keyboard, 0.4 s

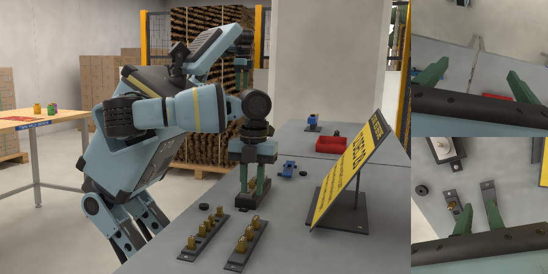R 116 303 873, 0 100 0, 93 0 -36, 27. L 160 103 1652, 0 100 0, 35 0 94, 110. Base. Camera 393, 0 20 98, 100 -1 0

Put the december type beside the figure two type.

R> a13 f11 s85
